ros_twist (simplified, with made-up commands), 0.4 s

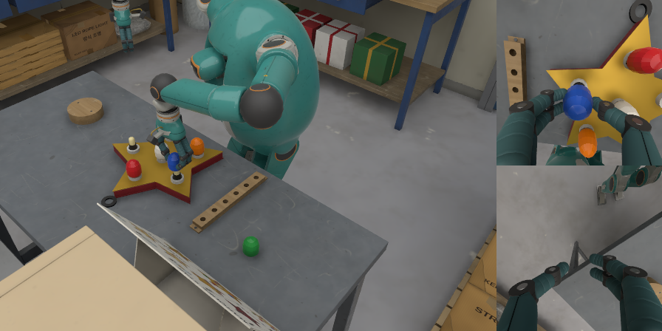R 319 -428 143, 0 1 -100, 15 99 1, 30, tips 0 -24 145, 12 23 146, -12 23 147. L 351 248 109, 0 1 -100, 50 -86 -1, 32, tips 0 24 145, 12 -25 146, -12 -26 146. Base. Camera 576 1220 948, -32 -68 -66, -91 41 1

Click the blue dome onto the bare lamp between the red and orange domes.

right_twist: {linear: {x: 0.000, y: 0.000, z: 0.000}, angular: {x: 0.00, y: 0.00, z: 0.00}}
right_gripper: {position: 0.030}
right_thumb: {thumb_x: 0.000, thumb_y: 0.000, thumb_z: 0.000}
right_index: {index_x: 0.000, index_y: 0.000, index_z: 0.000}
right_middle: {middle_x: 0.000, middle_y: 0.000, middle_z: 0.000}
left_twist: {linear: {x: -0.001, y: 0.002, z: -0.061}, angular: {x: 0.00, y: 0.00, z: 0.00}}
left_gripper: {position: 0.018}
left_thumb: {thumb_x: 0.000, thumb_y: 0.000, thumb_z: 0.000}
left_index: {index_x: 0.000, index_y: 0.000, index_z: 0.000}
left_middle: {middle_x: 0.000, middle_y: 0.000, middle_z: 0.000}
cmd_vel: {linear: {x: 0.000, y: 0.000}, angular: {z: 0.000}}
